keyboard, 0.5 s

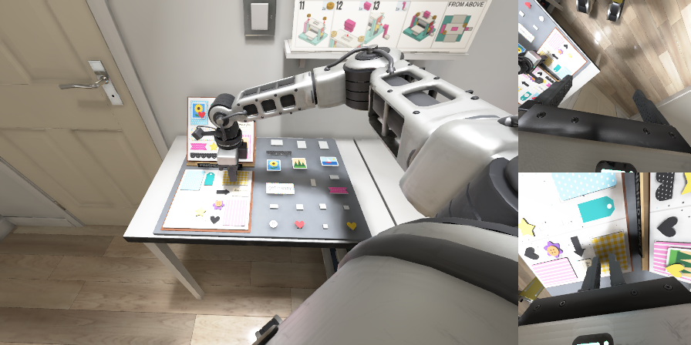R -77 435 409, 0 100 1, 3 -1 100, 16. L -290 59 142, 0 100 0, -82 0 -57, 110. Base. Head -35 46. Camera 1287, 0 72 69, 100 0 0

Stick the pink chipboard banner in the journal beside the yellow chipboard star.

R> d119 r1 s14 z12
